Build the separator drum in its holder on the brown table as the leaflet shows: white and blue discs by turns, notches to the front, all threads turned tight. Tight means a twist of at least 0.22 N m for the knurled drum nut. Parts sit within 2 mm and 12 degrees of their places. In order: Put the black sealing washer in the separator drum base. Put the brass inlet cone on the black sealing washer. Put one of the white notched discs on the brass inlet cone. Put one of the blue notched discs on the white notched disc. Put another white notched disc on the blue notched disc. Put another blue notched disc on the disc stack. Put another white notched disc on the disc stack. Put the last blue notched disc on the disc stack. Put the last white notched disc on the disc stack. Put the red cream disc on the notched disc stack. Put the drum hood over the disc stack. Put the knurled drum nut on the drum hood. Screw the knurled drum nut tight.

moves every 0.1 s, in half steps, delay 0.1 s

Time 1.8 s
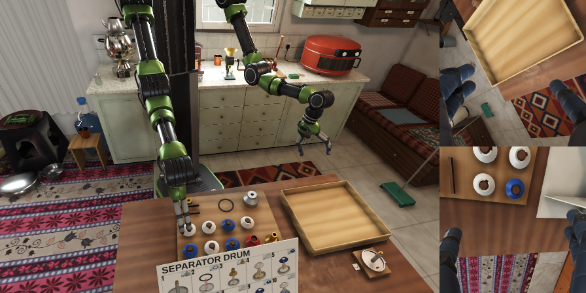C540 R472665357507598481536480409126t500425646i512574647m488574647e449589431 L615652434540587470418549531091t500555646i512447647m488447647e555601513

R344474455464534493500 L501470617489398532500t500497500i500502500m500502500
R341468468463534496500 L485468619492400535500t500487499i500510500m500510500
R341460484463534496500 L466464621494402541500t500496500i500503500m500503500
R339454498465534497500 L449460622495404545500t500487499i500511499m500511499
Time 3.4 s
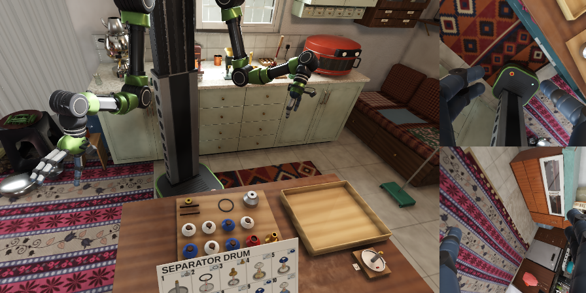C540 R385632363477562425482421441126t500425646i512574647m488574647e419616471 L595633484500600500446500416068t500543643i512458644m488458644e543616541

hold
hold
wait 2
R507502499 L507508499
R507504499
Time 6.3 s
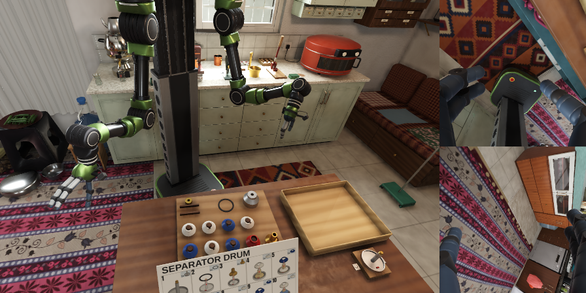C540 R385665363477562425482421441126t500425646i512574647m488574647e419648472 L596666483500600500446500416068t500543643i512458644m488458644e542647542

R504556499e495554497 L503558498e493558501
R503556500e495554497 L504560499e494558502
R503556500e495554497 L504560499e494558502
R502556499e495554497 L504560499e494558502
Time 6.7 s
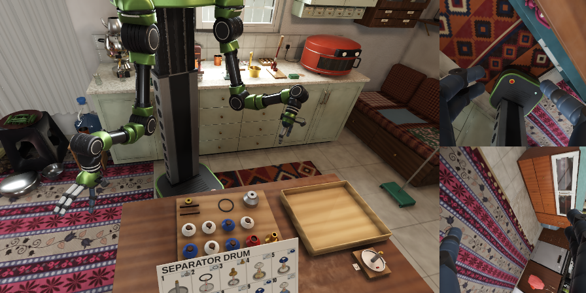C540 R385673363477562425482421441126t500425646i512574647m488574647e419655472 L596674483500600500446500416068t500543643i512458644m488458644e542654542

R502556499e495554497 L503558500e494558502
R502550499e493554495 L503552500e496556501
R504538499e495548494 L502540499e497550500
R504524499e495532494 L503526498e497534500
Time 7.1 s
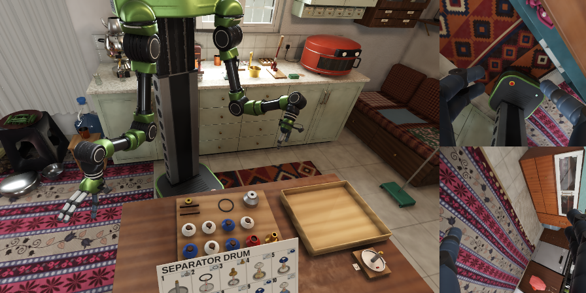C540 R385682363477562425482421441126t500425646i512574647m488574647e419666472 L596684483500600500446500416068t500543643i512458644m488458644e542665542

hold
L504508499
hold
hold
B500501499
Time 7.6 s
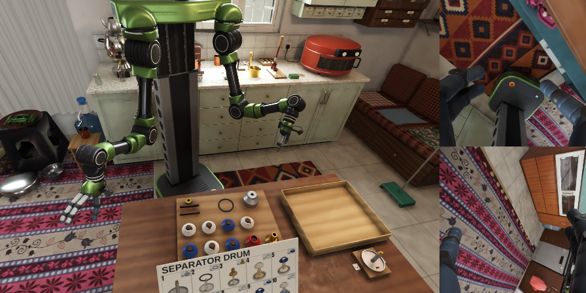C540 R385684363477562425482421441126t500425646i512574647m488574647e419668471 L596686483500600500446500416068t500543643i512458644m488458644e542667541

B499504494
B498508487
B498512480
B497516473
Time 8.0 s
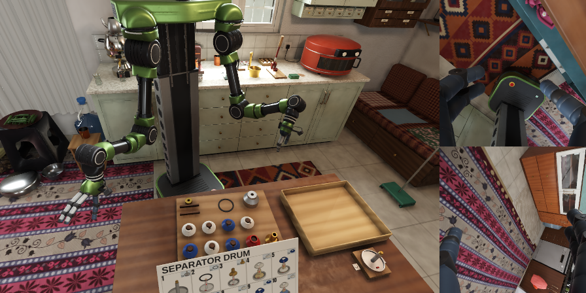C540 R383685365475562425481421441126t500425646i512574647m488574647e419668473 L596686482500600500444500417068t500543643i512458644m488458644e543667541

B496521466
B496525459
B496529453
B495532447
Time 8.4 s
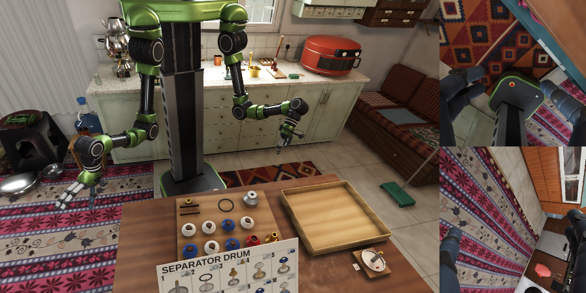C540 R371684381467562428475421444126t500425646i512574647m488574647e419668486 L596686474500600500436500423068t500543643i512458644m488458644e551667538

B494536442
B495541435
B494543431
B493544427
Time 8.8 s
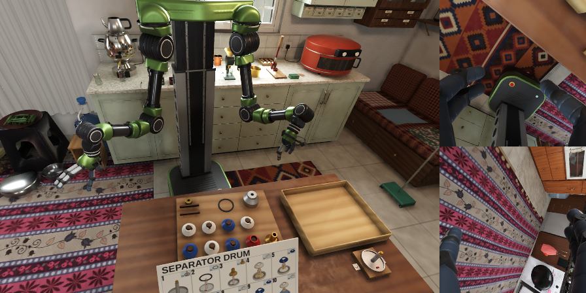C540 R360684403457562434467421448126t500425646i512574647m488574647e420668500 L595687463499600500425500434068t500543643i512458644m488458644e557668535

B493546423
B493549419
B493551417
B493552415
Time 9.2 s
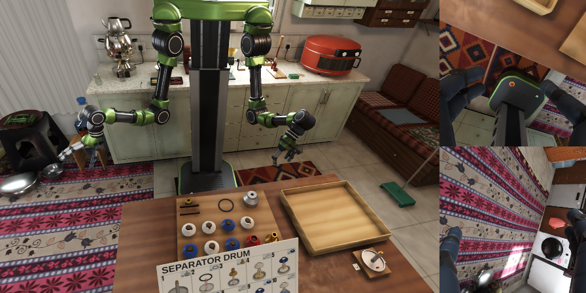C540 R345685442444562445456421456126t500425646i512574647m488574647e426668522 L588686449500600500413500451068t500543643i512458644m488458644e568668526

B493554412
B493555410
B493555409
B493555410
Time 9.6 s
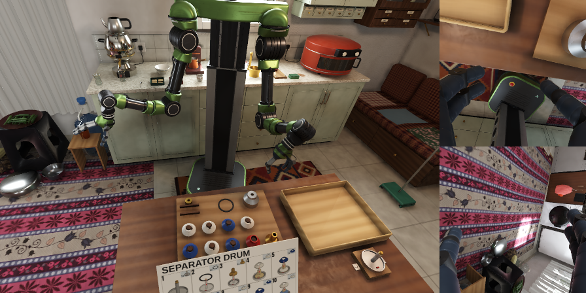C540 R342685487432562460447421468126t500425646i512574647m488574647e439668545 L579686434500600500403500474068t500543643i512458644m488458644e578668514

B493555410
B493555411
B494553412
B493552415
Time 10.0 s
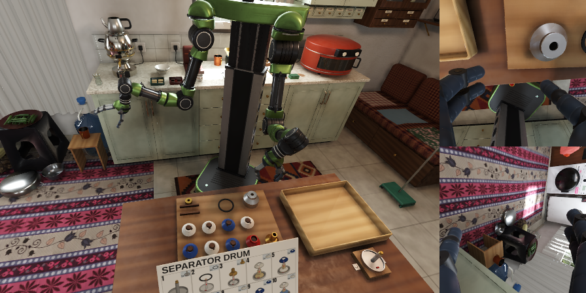C540 R349685533424562479441421483126t500425646i512574647m488574647e458668564 L565686421500600500400500500068t500543643i512458644m488458644e584668499

B493550417
B493549421
B494547424
B494544428
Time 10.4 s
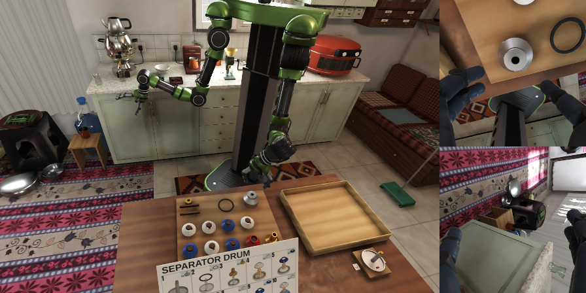C540 R366684572421562497438421497126t500425646i512574647m488574647e480668577 L550686413500600500403500523068t500543643i512458644m488458644e587668485

B494541433
B494538438
B494534443
B495531449
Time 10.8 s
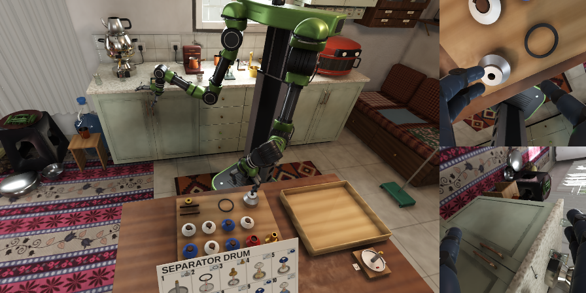C540 R390684604423562514439421510126t500425646i512574647m488574647e503668585 L535686409500600500410500544068t500543643i512458644m488458644e586668470

B496527455
B496523462
B496519468
B497515475
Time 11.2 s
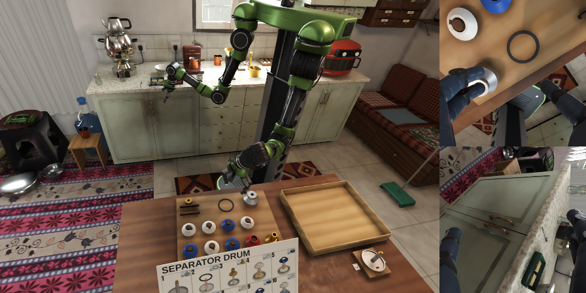C540 R404684618425562523441421517126t500425646i512574647m488574647e513668586 L527686408500600500415500553068t500543643i512458644m488458644e585668464

B498511482
B499507490
hold
hold
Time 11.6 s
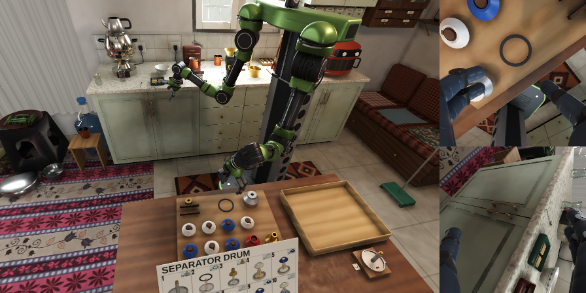C540 R412684624426562527442421520126t500425646i512574647m488574647e519668587 L523686408500600500419500558068t500543643i512458644m488458644e584668461

hold
hold
hold
hold
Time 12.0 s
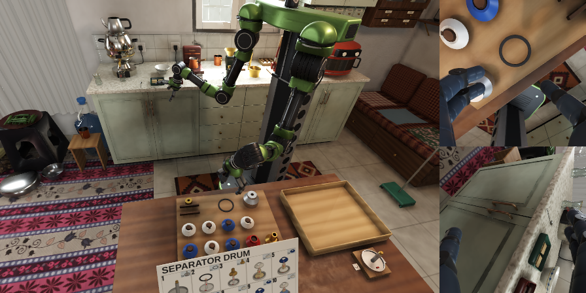C540 R412685624426562527442421520126t500425646i512574647m488574647e519668587 L523686408500600500419500558068t500543643i512458644m488458644e584668461

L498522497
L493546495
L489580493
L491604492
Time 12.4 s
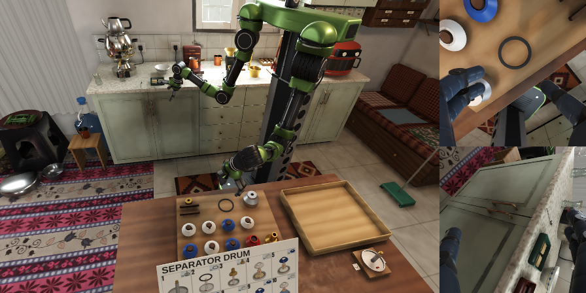C540 R412685624426562527442421520126t500425646i512574647m488574647e519668587 L522692408500600500419500558068t500543643i512458644m488458644e584668461

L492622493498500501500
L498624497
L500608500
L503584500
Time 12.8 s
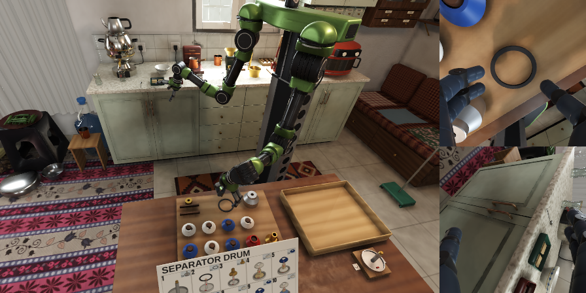C540 R412685624426562527442421520126t500425646i512574647m488574647e519668587 L521709407500600500419500558068t500543643i512458644m488458644e586669464

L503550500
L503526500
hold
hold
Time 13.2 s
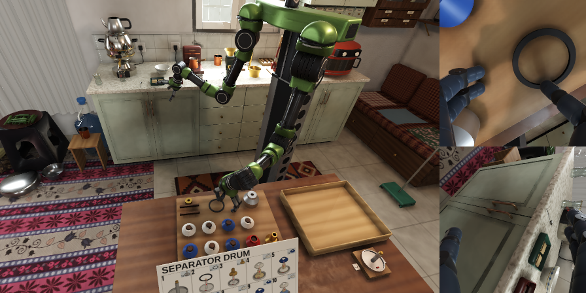C540 R412685625426562527442421521126t500425646i512574647m488574647e519668587 L520716407499600500419499558068t500543642i512458644m488458644e587669465

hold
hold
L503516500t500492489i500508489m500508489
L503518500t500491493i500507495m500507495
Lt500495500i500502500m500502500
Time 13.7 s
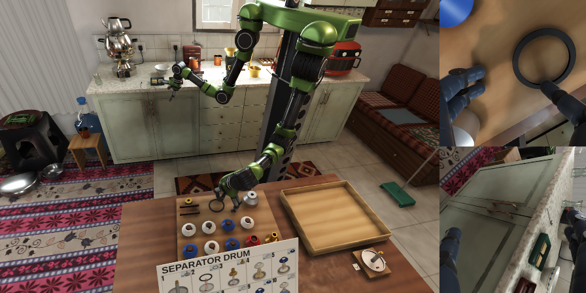C540 R412685625426562527442421521126t500425646i512574647m488574647e519668587 L520716407498600501419498558065t500542641i512460643m488460643e587669465

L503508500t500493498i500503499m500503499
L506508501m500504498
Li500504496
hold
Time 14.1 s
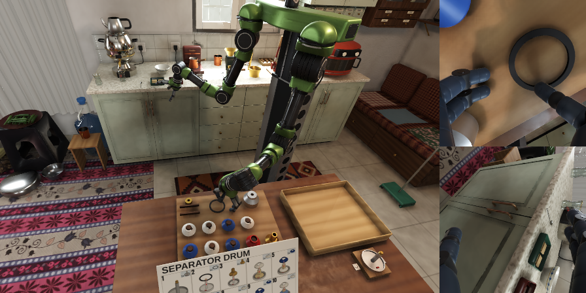C540 R412685625426562527442421520126t500425646i512574647m488574647e519668587 L520718407499600500419499558049t500533635i512467638m488467638e587669465

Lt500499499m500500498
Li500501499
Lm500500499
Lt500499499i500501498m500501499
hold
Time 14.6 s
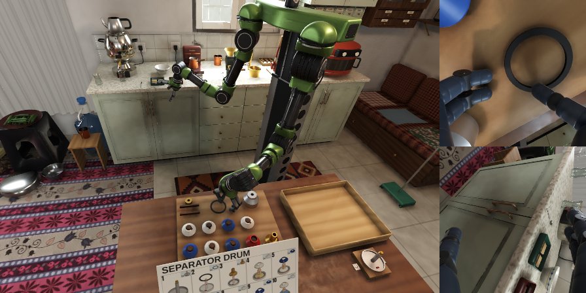C540 R412685624426562527442421520126t500425646i512574647m488574647e519668587 L521718407500600500419500558043t500530632i512470635m488469635e587669465

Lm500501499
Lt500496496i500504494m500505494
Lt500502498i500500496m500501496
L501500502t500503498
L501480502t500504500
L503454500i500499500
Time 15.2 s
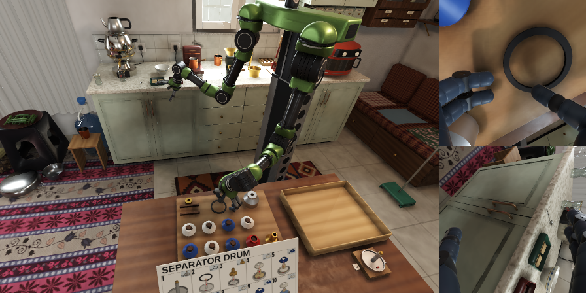C540 R412685624426562527442421520126t500425646i512574647m488574647e519668587 L521718407500600500419500558042t500530629i512471630m488471631e587669465

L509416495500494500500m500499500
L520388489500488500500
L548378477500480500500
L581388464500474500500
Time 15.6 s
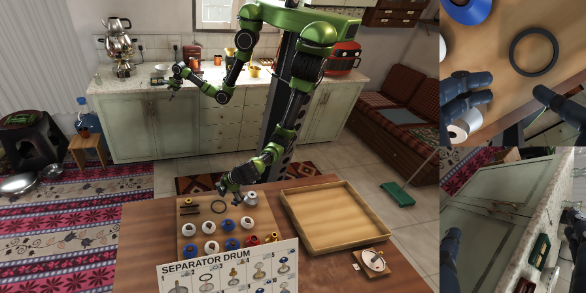C540 R412685624426562527442421520126t500425646i512574647m488574647e519668587 L522704406500600500416500555044t500531629i512470630m488470631e587669465

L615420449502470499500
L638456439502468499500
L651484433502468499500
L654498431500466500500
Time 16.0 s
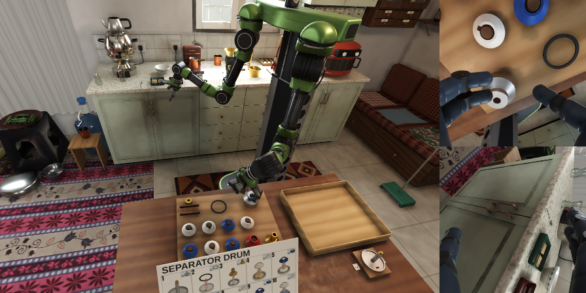C540 R412685624426562527442421520126t500425646i512574647m488574647e519668587 L540691398500600500408500540044t500531629i512470630m488470631e590669463

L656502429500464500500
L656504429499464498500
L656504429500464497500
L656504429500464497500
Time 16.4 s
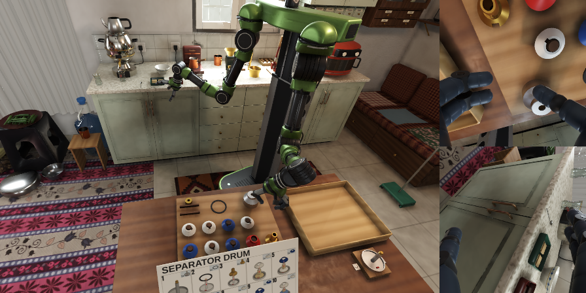C540 R412685624426562527442421520126t500425646i512574647m488574647e519668587 L566691386499600500402499521044t500531629i512470630m488470631e596669462

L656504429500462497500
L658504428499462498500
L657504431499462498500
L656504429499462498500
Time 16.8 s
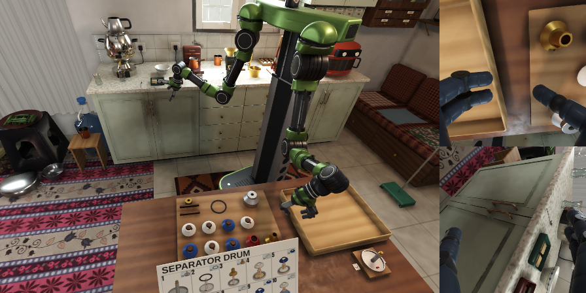C540 R412684624426562527442421520126t500425646i512574647m488574647e519668587 L591691375499600500400499500044t500531629i512470630m488470631e601668456

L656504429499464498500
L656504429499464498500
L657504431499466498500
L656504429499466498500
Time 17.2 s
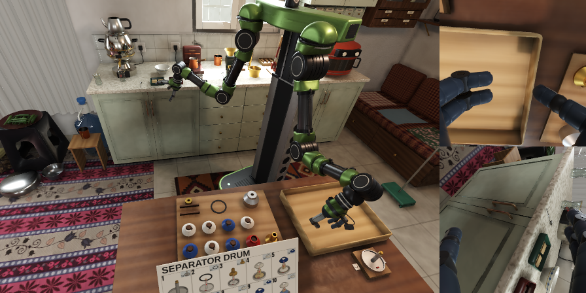C540 R412684624426562527442421520126t500425646i512574647m488574647e519668587 L616691364499600500402499479044t500531629i512470630m488470631e610664447

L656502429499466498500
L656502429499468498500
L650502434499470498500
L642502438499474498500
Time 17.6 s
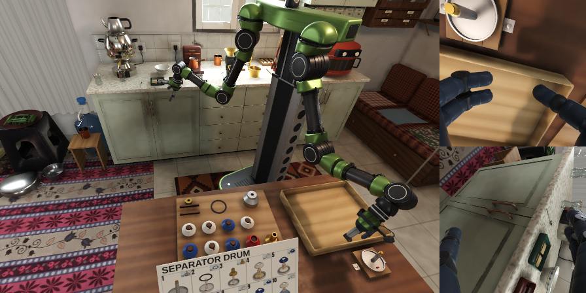C540 R412684624426562527442421520126t500425646i512574647m488574647e519668587 L642692352499600500408499461044t500531629i512470630m488470631e621657436

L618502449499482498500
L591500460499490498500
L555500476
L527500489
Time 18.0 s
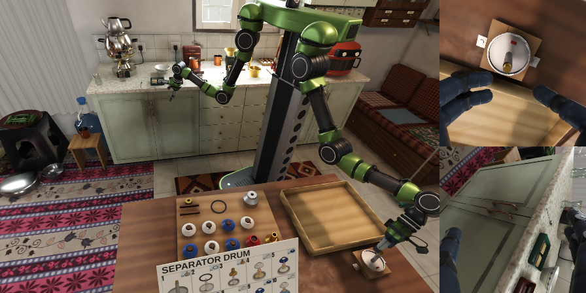C540 R412684624426562527442421520126t500425646i512574647m488574647e519668587 L661692344499600501412500452044t500531629i512470630m488470631e632646427

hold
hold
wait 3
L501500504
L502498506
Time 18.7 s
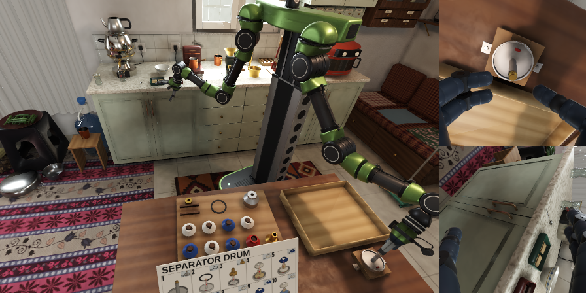C540 R412684624426562527442421520126t500425646i512574647m488574647e519668587 L663692343500600500412500452044t500531629i512470630m488470631e634644425

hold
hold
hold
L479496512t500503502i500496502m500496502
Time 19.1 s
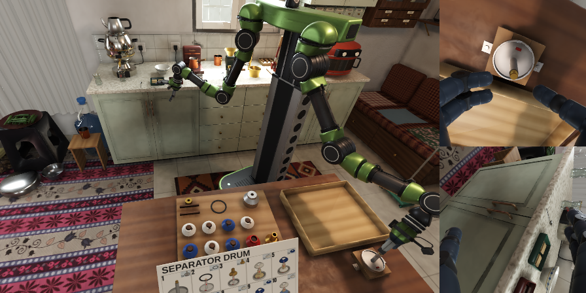C540 R412684624426562527442421520126t500425646i512574647m488574647e519668587 L663691343500600500412500452044t500531629i512470630m488470631e634644426

L453492522t500512513i500488513m500488513
L413492539t500511513
L380496552500502500500
L356502564
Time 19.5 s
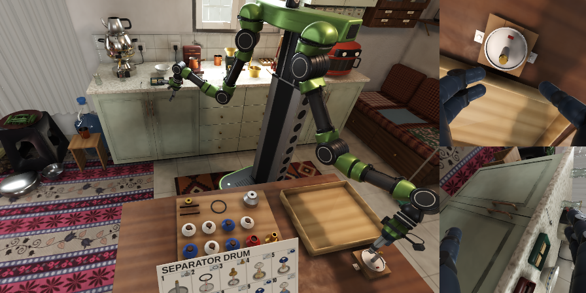C540 R412684624426562527442421520126t500425646i512574647m488574647e519668587 L654690347500600500412500452066t500542641i512459642m488459642e630649429

L343504566500504500500t500501501i500500501
L340504569501504502500
L338504570501506502500
L338506570
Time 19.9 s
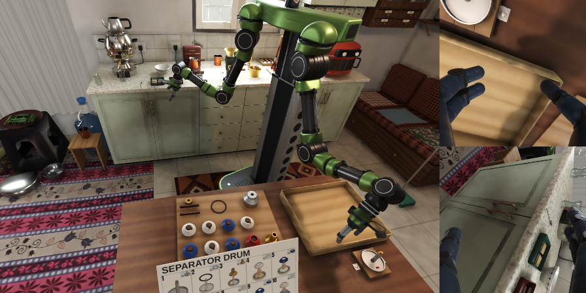C540 R412684624426562527442421520126t500425646i512574647m488574647e519668587 L629691357501600500411500454068t500543643i512458644m488458644e617660441

L338506570501504502500
L338506570501504502500
L338506570500506503500
L338506570
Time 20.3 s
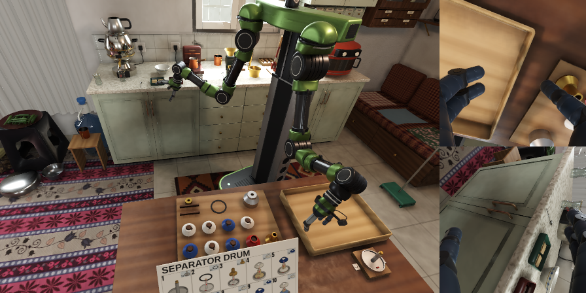C540 R412684624426562527442421520126t500425646i512574647m488574647e519668587 L598691370501600500410501456068t500543643i512458644m488458644e603668457

L337506569500506503500
L339506567
L340506569501504502500
L340506569501504502500
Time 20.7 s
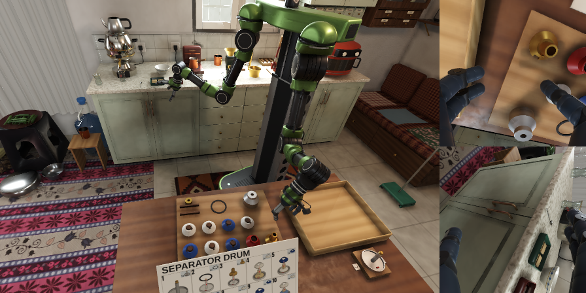C540 R412685624426562527442421520126t500425646i512574647m488574647e519668587 L571692380501600500409500459068t500543643i512458644m488458644e598670467

L338506570501506502500
L337504569
L339506567500504503500
L339508567500504503500
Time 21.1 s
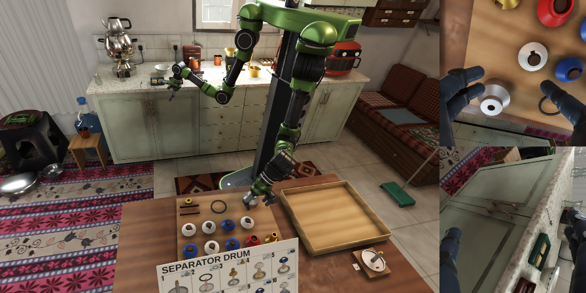C540 R412685624426562527442421520126t500425646i512574647m488574647e519668587 L547693390501600500408501461068t500543643i512458644m488458644e595671470

L342514568500504503500
L351532563500504503500
L370550555500504503500
L409566540
